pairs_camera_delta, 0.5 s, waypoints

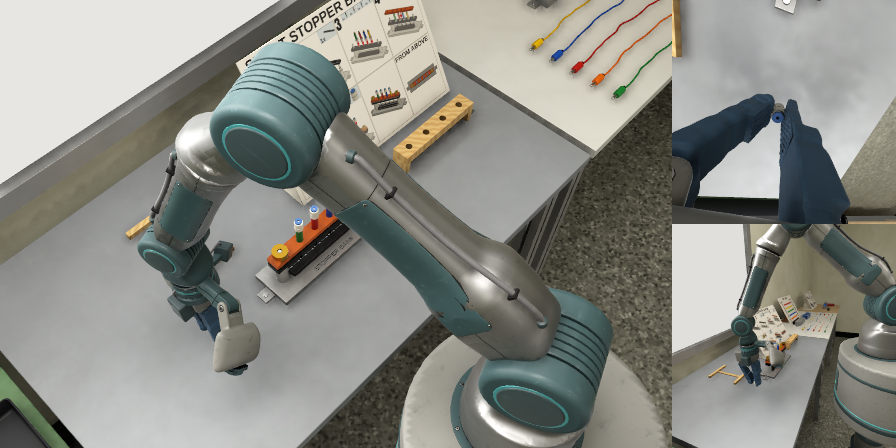R -188 170 1244, 12 60 79, 70 52 -50, 13. Camera 1187, 0 -57 -82

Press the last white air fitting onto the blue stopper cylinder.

position x=+54 y=-158 z=+26 rotation rx=-3.1 ry=+3.1 rz=-0.8 grip=-13
